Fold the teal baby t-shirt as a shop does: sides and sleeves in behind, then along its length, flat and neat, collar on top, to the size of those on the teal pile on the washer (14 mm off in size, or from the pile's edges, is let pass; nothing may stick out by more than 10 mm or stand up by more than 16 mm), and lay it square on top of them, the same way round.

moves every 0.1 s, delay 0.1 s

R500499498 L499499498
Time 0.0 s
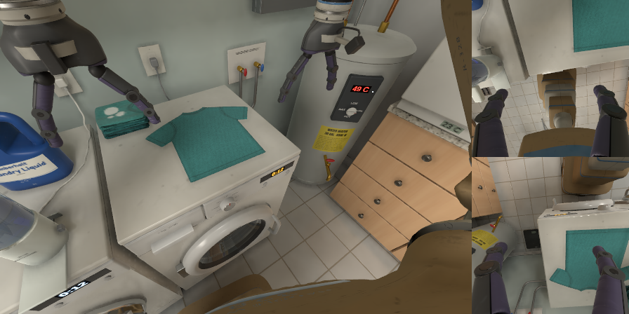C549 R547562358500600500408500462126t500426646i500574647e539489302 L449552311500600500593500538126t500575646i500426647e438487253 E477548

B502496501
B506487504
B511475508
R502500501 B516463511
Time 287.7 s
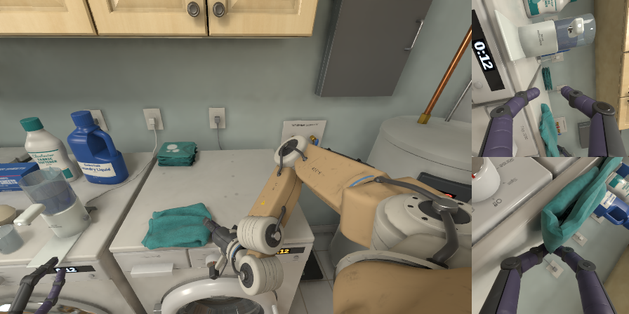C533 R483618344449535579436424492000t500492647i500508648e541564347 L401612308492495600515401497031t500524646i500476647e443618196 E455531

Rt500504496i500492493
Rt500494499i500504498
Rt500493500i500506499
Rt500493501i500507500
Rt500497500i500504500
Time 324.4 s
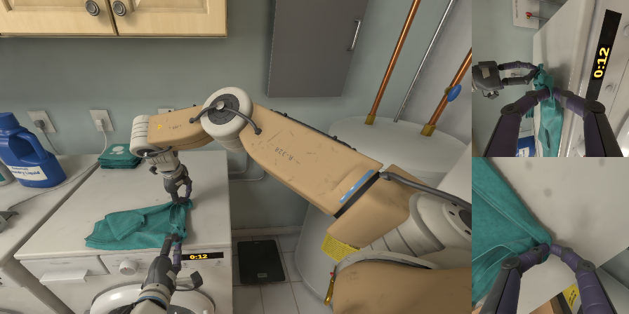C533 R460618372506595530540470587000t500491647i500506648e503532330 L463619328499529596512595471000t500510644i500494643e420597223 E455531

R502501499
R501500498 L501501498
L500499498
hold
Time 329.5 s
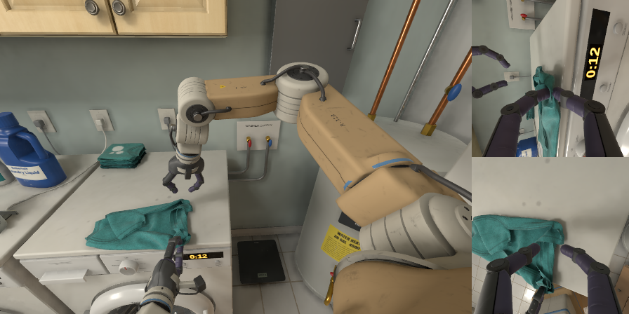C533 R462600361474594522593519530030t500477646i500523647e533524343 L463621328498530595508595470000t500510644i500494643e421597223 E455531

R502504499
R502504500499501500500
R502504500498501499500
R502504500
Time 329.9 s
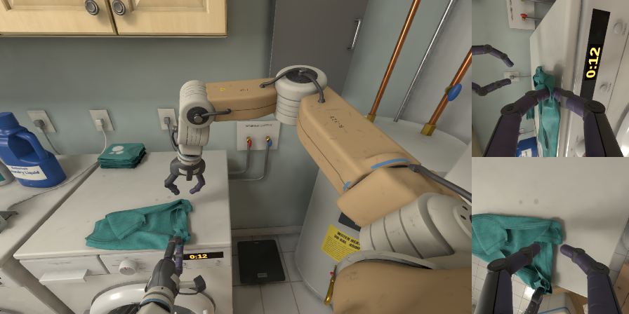C533 R463602362475595520594519529029t500477646i500523647e532525344 L463621328498530595508595470000t500510644i500494643e421597223 E455531

R502504500498500499500
R502504500t500501500i500499500
R502504500498500500500
R502504500498500499500
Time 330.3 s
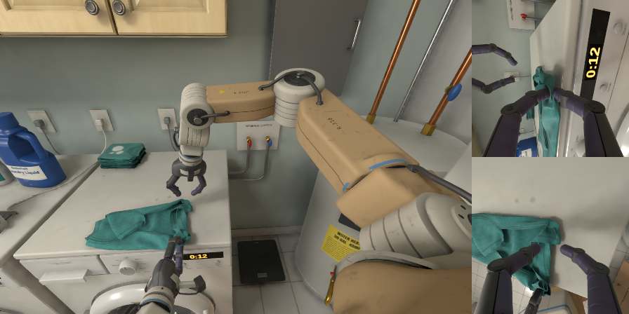C533 R463604362476596517594519528028t500477646i500523647e532526344 L463621328498530595508595470000t500510644i500494643e421597223 E455531

R501504500498501499500
R501504500498501499500
R501504499
R502504499498500499500
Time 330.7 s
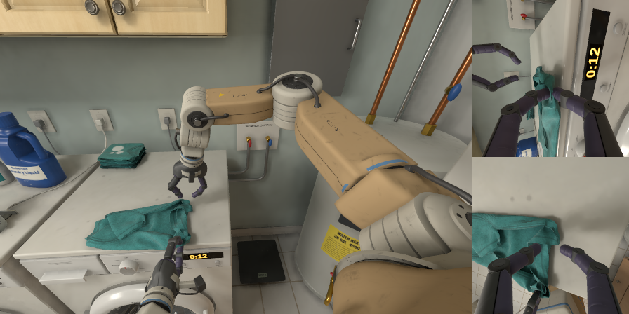C533 R464607363477596514595519527027t500478646i500522647e532528344 L463621328498530595508595470000t500510644i500494643e421597223 E455531

R502504500
R501503500498500500500
R501503500498500500500t500501500i500499500
R501504500497501499500
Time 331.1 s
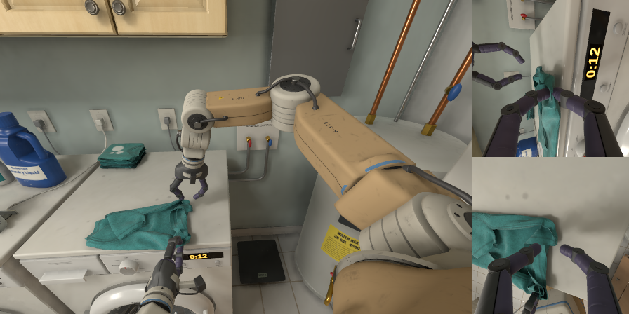C533 R464609363478597511595519526027t500478646i500522647e531529345 L463621328498530595508595470000t500510644i500494643e421597223 E455531

R501505499497501499500i500499500
R501504499498501499500
R501504499498500499500
R501504499497500499500
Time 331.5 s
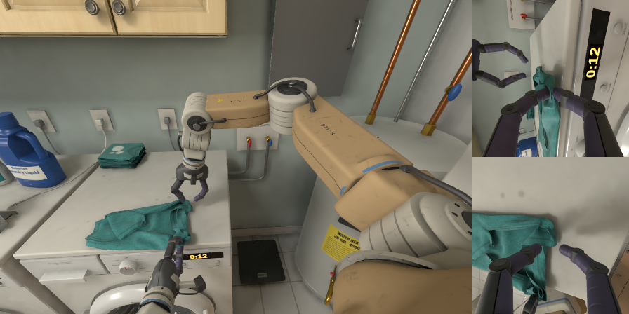C533 R465611363479597508595519524025t500479646i500521647e530530344 L463621328498530595508595470000t500510644i500494643e421597223 E455531

R501504500497500499500
R501504500
R501504499
R501504498
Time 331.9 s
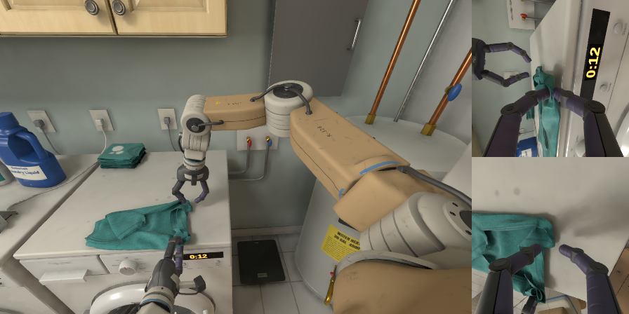C533 R465614364480598504595518524025t500479646i500521647e529532344 L463621328498530595508595470000t500510644i500494643e421597223 E455531

R501505498
R500505499
R500504499
R500504498
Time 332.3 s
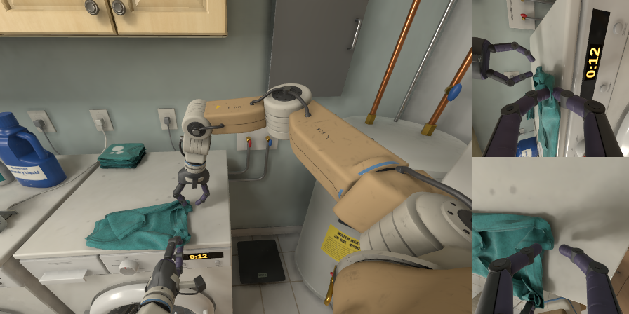C533 R465617364480598504595518524025t500479646i500521647e529534345 L463621328498530595508595470000t500510644i500494643e421597223 E455531

R500504498
R500504499
R500504499
R501505499
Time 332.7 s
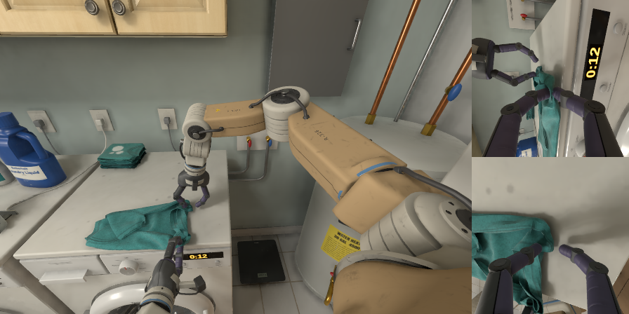C533 R465619364480598504595518524025t500479646i500521647e529535345 L463621328498530595508595470000t500510644i500494643e421597223 E455531

R500505498
R500504498
R500502498
hold
